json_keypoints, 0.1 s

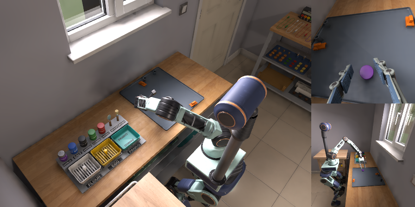R 540 -58 72, 19 -67 -72, -96 -27 -1, 58. Base. Camera -187 792 1364, 42 -50 -76, -74 -67 4
{"arm": {"points": [517.0, 22.4, 158.1, 577.7, -47.2, 72.1, 502.8, -68.3, 71.5]}, "base": [0.0, 0.0, 0.000]}

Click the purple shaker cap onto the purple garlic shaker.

{"arm": {"points": [515.8, 23.4, 136.0, 576.6, -46.3, 50.2, 501.7, -67.3, 49.5]}, "base": [-0.1, 0.0, 0.000]}
